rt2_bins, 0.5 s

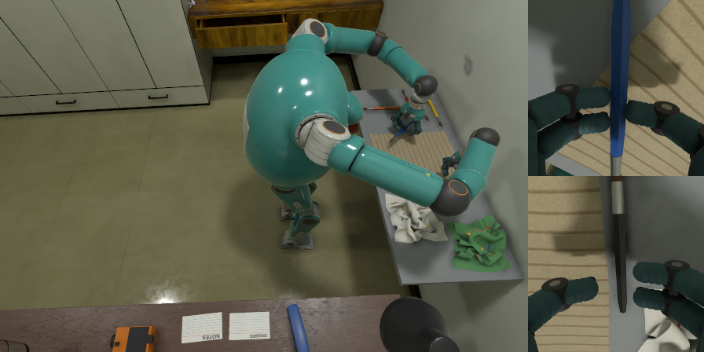R 506 -194 885, 0 0 -100, 2 -100 0, 26, tips 0 -22 129, 12 21 131, -12 21 131. L 421 59 869, 0 -1 -100, 62 -78 1, 10, tips 0 15 130, 12 -12 130, -12 -11 131. Base. Camera -124 -741 1840, -3 53 -85, 100 -2 -5

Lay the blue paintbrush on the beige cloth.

0 128 128 128 128 128 128 203 128 128 128 128 128 128 128 128 128 128 102 127 128 130 188 255 128 128 128 128 128 128 128 128 128 128 128 128
